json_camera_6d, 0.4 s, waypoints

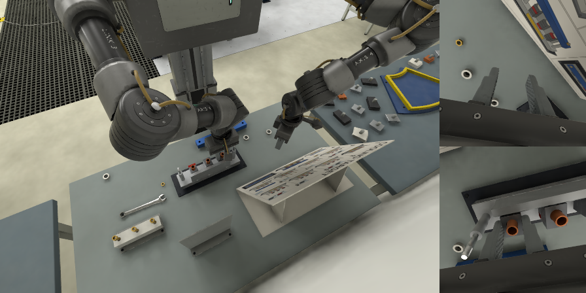R 9 33 758, 1 53 85, -90 37 -22, 27. L 233 -19 752, 1 53 85, -50 74 -46, 42. Base. Camera 741, -1 -53 -85
{"right": {"position": [0.009, 0.033, 0.758], "rotation": [0.434, 0.759, -0.485, -0.901, 0.374, -0.221], "gripper": 0.027}, "left": {"position": [0.233, -0.019, 0.752], "rotation": [0.867, 0.416, -0.274, -0.498, 0.737, -0.457], "gripper": 0.042}, "base": [0.000, 0.000, 0.000]}

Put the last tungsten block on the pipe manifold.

{"right": {"position": [0.009, 0.032, 0.756], "rotation": [0.435, 0.758, -0.486, -0.900, 0.374, -0.221], "gripper": 0.045}, "left": {"position": [0.231, -0.021, 0.753], "rotation": [0.867, 0.411, -0.283, -0.499, 0.735, -0.459], "gripper": 0.042}, "base": [0.000, 0.000, 0.000]}
